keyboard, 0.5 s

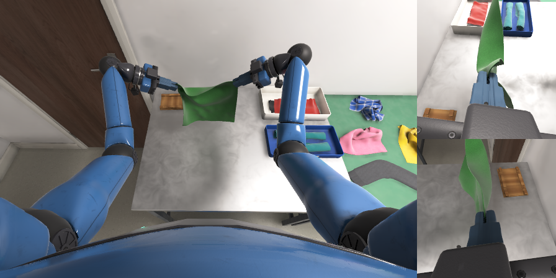R 111 519 549, -79 61 12, -1 -21 98, 2. L -137 538 549, 86 49 11, 1 20 -98, 2. Base. Head 0 60. Camera 841, 0 87 50, 100 0 0

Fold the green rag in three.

R> f3 s22 k2 q1 j1 x2 L> a8 f4 s24 k2 e1 l3 x2
